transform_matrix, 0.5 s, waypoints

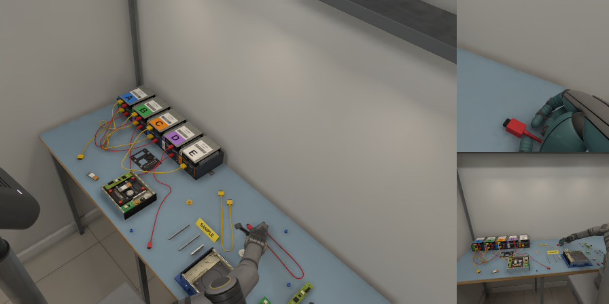R 654 52 -1, 9 48 -87, 99 -11 4, 9, tips 15 24 91, 15 55 92, 5 37 62. Base. Camera -39 -313 1203, 55 43 -72, 69 -72 10
matrix: 0.075 0.993 0.090 0.654 0.871 -0.109 0.479 0.052 0.486 0.043 -0.873 -0.001; gripper: 0.009; thumb: 0.015 0.024 0.091; index: 0.015 0.055 0.092; middle: 0.005 0.037 0.062
base: 0.000 0.000 0.000

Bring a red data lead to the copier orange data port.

matrix: 0.075 0.993 0.091 0.654 0.871 -0.110 0.478 0.052 0.485 0.044 -0.873 -0.002; gripper: 0.003; thumb: 0.014 0.028 0.090; index: 0.015 0.050 0.092
